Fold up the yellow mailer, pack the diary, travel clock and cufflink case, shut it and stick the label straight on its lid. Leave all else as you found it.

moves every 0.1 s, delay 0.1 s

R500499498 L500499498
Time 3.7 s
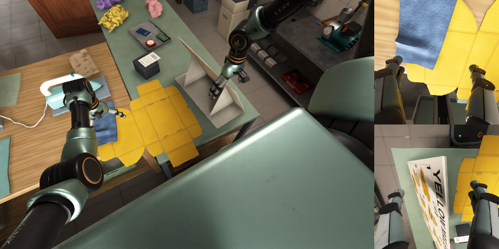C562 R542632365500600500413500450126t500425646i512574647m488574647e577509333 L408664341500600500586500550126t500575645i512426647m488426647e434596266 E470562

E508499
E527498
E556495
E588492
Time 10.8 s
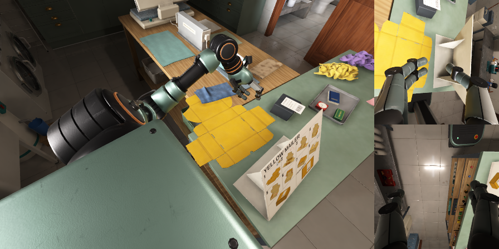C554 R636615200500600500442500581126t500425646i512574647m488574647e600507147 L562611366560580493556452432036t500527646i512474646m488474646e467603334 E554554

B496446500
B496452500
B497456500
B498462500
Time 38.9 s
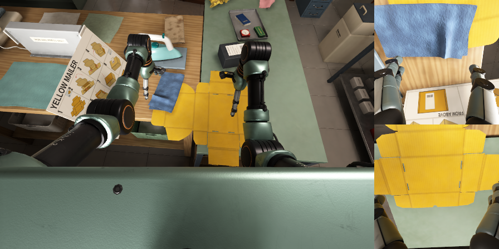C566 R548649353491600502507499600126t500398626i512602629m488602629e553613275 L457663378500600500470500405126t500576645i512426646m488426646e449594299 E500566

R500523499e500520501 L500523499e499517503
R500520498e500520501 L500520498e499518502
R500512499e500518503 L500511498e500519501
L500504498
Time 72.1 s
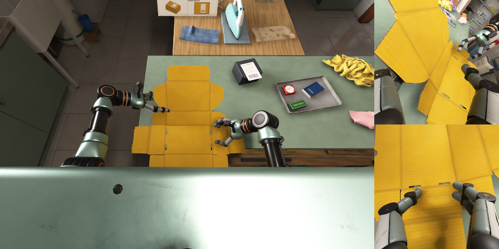C566 R542677318445583512509492599065t500459645i512541647m488542647e575621233 L471661350588545514535458417101t500559646i512440646m488441647e426617264 E500566

R538506500499503492500m500501500
R524511499499502494500 Li500501501
R514513499500502496500
R506514498500501498500 Li500501500
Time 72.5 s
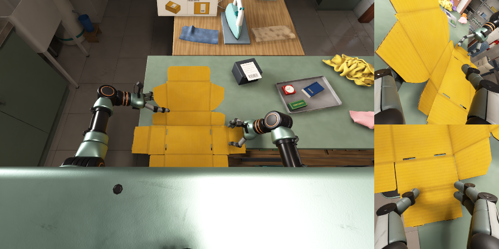C566 R554682318453587512512493599069t500457645i512542647m488543647e582619232 L471661350588545514535457417101t500559646i512441647m488441647e426617264 E500566

R501513498
R500511499
R500512499
Rt500500501
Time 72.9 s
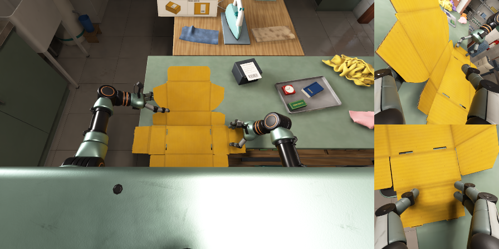C566 R555684320453587512512493599069t500456645i512542647m488543646e582619235 L472661350588545514535458416101t500560646i512442647m488441647e426617265 E500566

L501499495503503501500t500505500i500495500m500495500
L502497481509509502500
L502496469514513503500t500506500i500493500m500494500
L502496467514512503500t500505500i500494500m500495500
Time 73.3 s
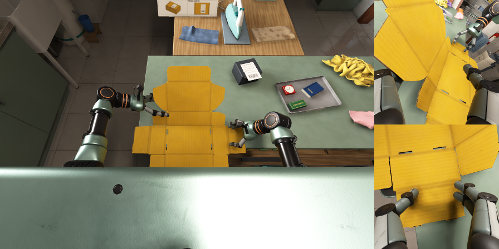C566 R555684319453588511512493599070t500455645i512542647m488542646e582619235 L472660342588546510526470408111t500564646i512436647m488437647e425618259 E500566

Rt500502502 L502497469512511503500t500505500i500494500m500495500
L501498468511511502500t500505500i500493499m500495500
Rm500501501 L501501464511511502500t500504500i500495500m500496500
L502505462511511502500t500506500i500494500m500494500
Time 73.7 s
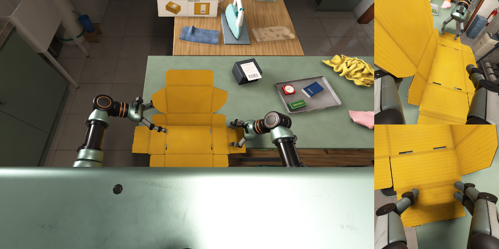C566 R555684320453588511511494599069t500456646i512542647m488542646e582619235 L472659328587549504511488401126t500571645i512426645m488430646e423620247 E500566

L502509460510511502500i500496500m500496500
L502511460510509502500i500500501
L501512464509507502500i500504502
L500515468509507502500i500506503
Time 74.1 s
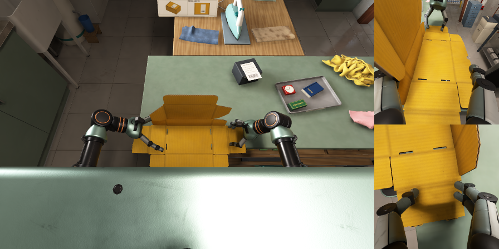C566 R555684320453588511511494599069t500456646i512542647m488543646e582619235 L471664311586551501499504400126t500575645i512420644m488422645e421620232 E500566

Rm500501502 L501516474507506502500i500507503m500505502
L502516478504504502500i500507503m500506503
L503515482502502502500m500507503
Rm500502501 L503514485i500504502m500508504
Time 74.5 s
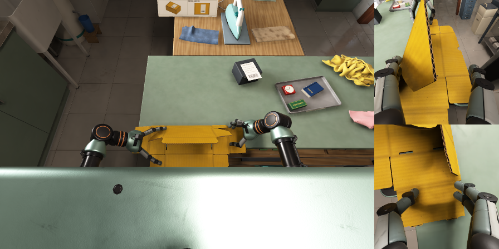C566 R555684320453588511511493599069t500456646i512542647m488542647e582619235 L471671300584553501493512401126t500575645i512426647m488422645e421618224 E500566

L503512489499501501500i500501500m500509504
Rt500501500 L502507495499501501500i500499499
Rt500501500m500502500 Lm500512505
Lm500514505
